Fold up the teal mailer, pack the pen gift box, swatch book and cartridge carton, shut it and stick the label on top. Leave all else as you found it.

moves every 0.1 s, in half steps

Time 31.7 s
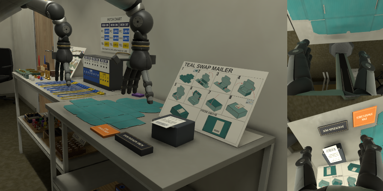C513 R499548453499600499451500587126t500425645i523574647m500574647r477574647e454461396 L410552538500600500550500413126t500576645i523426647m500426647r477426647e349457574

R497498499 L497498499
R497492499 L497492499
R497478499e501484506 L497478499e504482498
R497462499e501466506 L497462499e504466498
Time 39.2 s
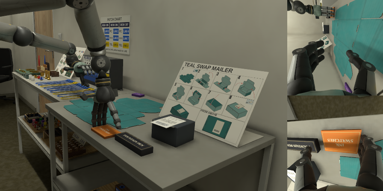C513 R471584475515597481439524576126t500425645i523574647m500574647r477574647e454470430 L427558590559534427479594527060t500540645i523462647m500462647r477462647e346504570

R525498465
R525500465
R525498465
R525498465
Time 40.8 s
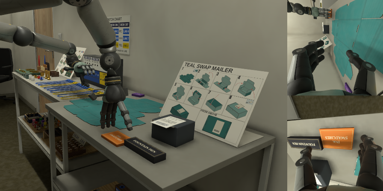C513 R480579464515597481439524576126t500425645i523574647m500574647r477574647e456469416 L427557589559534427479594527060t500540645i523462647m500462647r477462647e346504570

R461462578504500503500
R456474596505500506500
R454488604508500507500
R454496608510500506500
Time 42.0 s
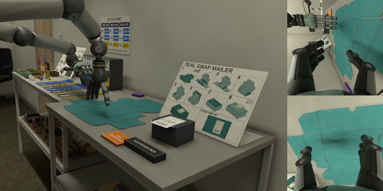C513 R451573532501600498438502578126t500425645i523574647m500574647r477574647e439475462 L427558590559534427479594527060t500540645i523462647m500462647r477462647e346504570

R478496545505500502500
R489498519
R498498501503500501500
hold
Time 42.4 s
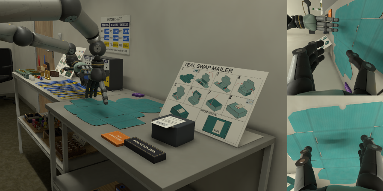C513 R450573536500600500438500578126t500425645i523574647m500574647r477574647e435477467 L427558590559534427479594527060t500540645i523462647m500462647r477462647e346504570

hold
hold
hold
R499518498 L497522495
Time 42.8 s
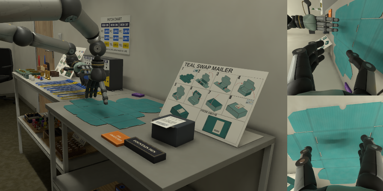C513 R450574536500600500438500578126t500425645i523574647m500574647r477574647e435477466 L427558590559534427479594527060t500540645i523462647m500462647r477462647e346504570

R501542497 L499548494
R500556496 L501552493e497540490
R498556496 L501540493
R498544496 L497522495
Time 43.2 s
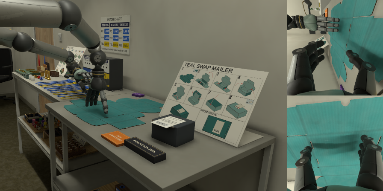C513 R449585537500600500438500578126t500425645i523574647m500574647r477574647e434484468 L427569590558534426479594526060t500540645i523462647m500462647r477462647e346511569

R500528496
R500520496
R497518495
R498510496
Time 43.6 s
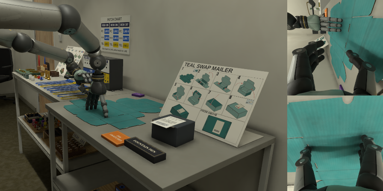C513 R450589536500600500438500578126t500424645i523574646m500574646r477574647e434487469 L427569590559534427479594527060t500540645i523462647m500462647r477462647e346512568

hold
hold
hold
hold
R483508484e505496493 L497500495
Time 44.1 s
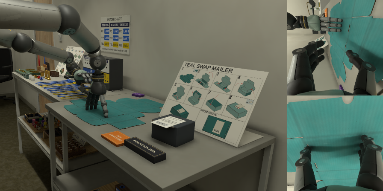C513 R449589536500600500438500578126t500424645i523574646m500574647r477574647e434488469 L427569590559534427479594527060t500540645i523462647m500462647r477462647e346512568

R465510471 L497504495e496508500
R453510461 L497506495e492508502
R452508457t500502501 L497504495e494508501
R452508457i500498501m500498501 L496506493e500512496
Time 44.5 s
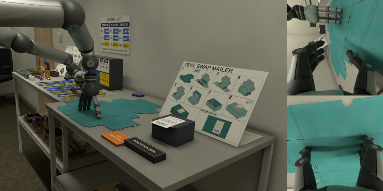C513 R441589530500600501438500578126t500423644i523575646m500575646r477575646e439484463 L427571590559534426479594527060t500540645i523462647m500462647r477462647e345513569

R450508458t500503502r500499501 L499508494e503516492
R450508458t500504502r500498501 L499508494e503514492
R452508457i500497501 L496508493e500512496
R452508457 L496506493e498512496
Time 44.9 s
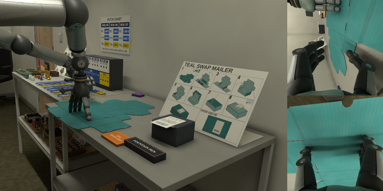C513 R431589522500600501438500578126t500423644i523575646m500575646r477575647e443483457 L427574590559534426479594527060t500540645i523462647m500462647r477462647e344515568

R452508457t500505501 L497506495e496512497
R450508458t500505502m500497501 L497502495e496512497
R453508459 L497502495e497508499
R456508462t500505502i500497502 L497502495e499508498
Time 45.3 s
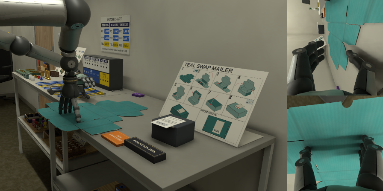C513 R422589515500600501438500578126t500423644i523575646m500575646r477575647e446483454 L427575590559534426479594527060t500540645i523462647m500462647r477462647e343516569

R465508466 L497502495e497506499
R478508478i500496501r500498500 Le499504498
Rt500505502i500496501
Ri500496501m500497501
Rr500498501
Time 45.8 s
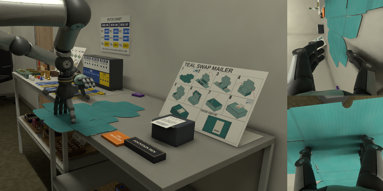C513 R419589512500600500438500578126t500423644i523575646m500574646r477574646e446483452 L427576590559534427479594527060t500540645i523462647m500462647r477462647e342516569

Rt500506503i500496502
hold
R496508493503500496500
R496510491508500489500
R495510489513500482500i500495502
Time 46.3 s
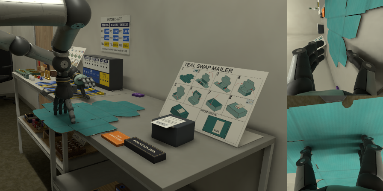C513 R418589512506600505438500578126t500424645i523575646m500574646r477573647e447483452 L427576590559534427479594527060t500540645i523462647m500462647r477462647e342516569

R496512491514500479500
R496512491515500481500t500506503 L504496487
R496512493514500484500t500507502 L517498471
R497512495510500488500 L530498458
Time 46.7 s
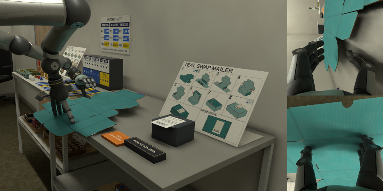C513 R418589512519597515438500578126t500424645i523575647m500574647r477573647e446482452 L430575586559534427479594527060t500540645i523462647m500462647r477462647e342515570

Rr500501500 L539498449
L544498445
R500510496500500500500i500494502 L545498442500498500500
R500510496498500501500 L538498452
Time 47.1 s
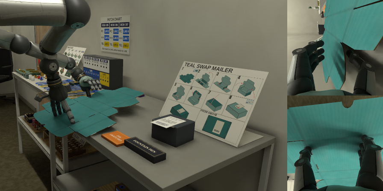C513 R418589511520597516438500578126t500424644i523575646m500574646r477574647e446483453 L439575575559534427479594526060t500540645i523462647m500462647r477462647e342514570

R501510497495500507500 L527498464
R501510497490500512500t500507503m500498502 L517498476
R503510496488500513500
R509494504496498506500 L500498496
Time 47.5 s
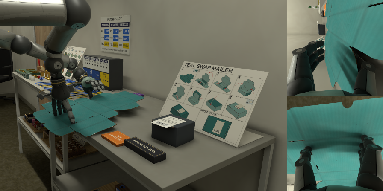C513 R418589512513599510438500578126t500425645i523574647m500575647r477575647e447483452 L443575572559534427479594527060t500540645i523462647m500462647r477462647e344514569

R525468519513498494500t500507503i500494502m500497501
R533456526525498483500i500497501 Lt500499500
R527466518527498478500t500499500i500503499m500501499
R516484510528498475500t500495499i500504499e502492495
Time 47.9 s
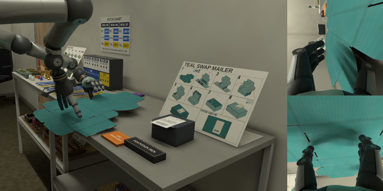C513 R424583517524593527436495577125t500429647i523571648m500572648r477574647e448479448 L443575572559534427479594526060t500540645i523462647m500462647r477462647e343514569

R513492509528500475500t500495498i500504499
R513496509528500475500t500496498
R513500507528500475500 Lt500499500
R512502505526500476500
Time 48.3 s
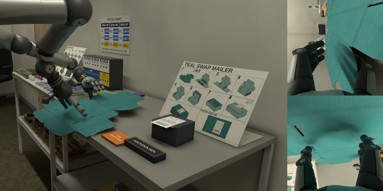C513 R428582519540580545435491575126t500425645i523574647m500573647r477574647e448481449 L443575572559534427479594526060t500540645i523462647m500462647r477462647e343514570

R510506506523500479500
R506516504517500485500e496526511
R504524500509500491500e496520509 Lt500499500
R501528497
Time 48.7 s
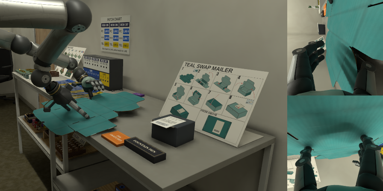C513 R430586521547571552434490574126t500424645i523574647m500574647r477574647e447486452 L443575572559534427479594526060t500540645i523462647m500462647r477462647e343514569

R499528498
R498524496
R498518496 Lt500498500
Ri500500499 Lt500497500
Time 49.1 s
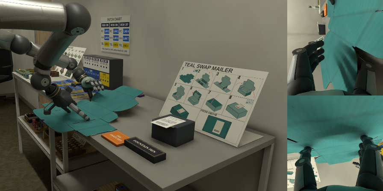C513 R430588521548570552434490574126t500423644i523574647m500574647r477574647e447488452 L443575571559534427479594526061t500541645i523462647m500462647r477462647e343515569

Rt500501501
Lt500496500
R497518495t500502501 L494486492506502495500
R499522494 L483468484518506482500t500496500
